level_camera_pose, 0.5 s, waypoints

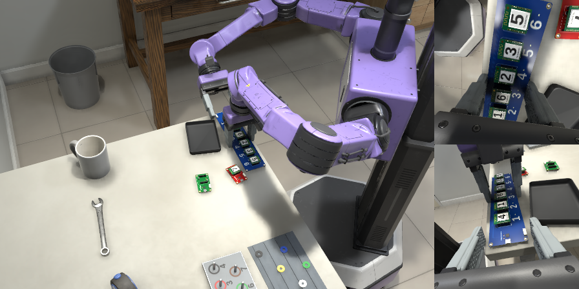R 37 1015 1053, 33 40 -85, -93 0 -36, 71. L 81 1020 944, 0 100 0, -93 0 -37, 59. Camera 1033, 1 74 67, 100 -1 0
R509754513533540415407500464071 L520755486500600500407500463059

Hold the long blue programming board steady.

R509754513533540415407500464049 L520752486500600500407500464074
